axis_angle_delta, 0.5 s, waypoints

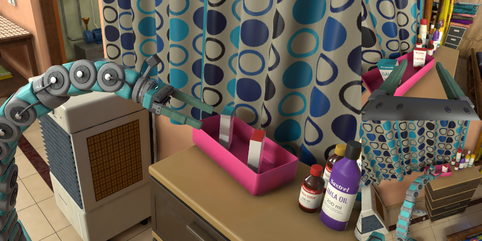R 488 -514 1107, 46 -85 -26, -88 -47 0, 72. Camera -5 -1030 1489, 56 67 -48, 77 -64 0

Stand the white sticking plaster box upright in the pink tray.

position: -3.7 3.3 1.2; rotation: 0.90 0.41 0.15 0.3; gripper: 8.0
